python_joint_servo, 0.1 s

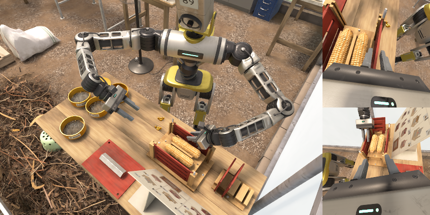R joints 92 72 -90 107 -43 59 -61, 425 -176 290, 8 82 -57, 100 -10 0, 48. L joints 61 47 -72 100 -68 72 -72, 380 83 139, -29 -65 -71, -91 42 -1, 22. Torso joints 441. Base. Camera 916 61 1012, -60 -14 -79, -25 97 1
right.servo_j([1.609, 1.248, -1.565, 1.873, -0.744, 1.022, -1.072])
right.gripper.move(0.048)
left.servo_j([1.063, 0.818, -1.254, 1.749, -1.179, 1.255, -1.255])
left.gripper.move(0.022)
torso.move(0.441)
base.move(0.000, 0.000, 0.000)

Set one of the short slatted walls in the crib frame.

left.servo_j([1.081, 0.823, -1.244, 1.763, -1.169, 1.267, -1.234])
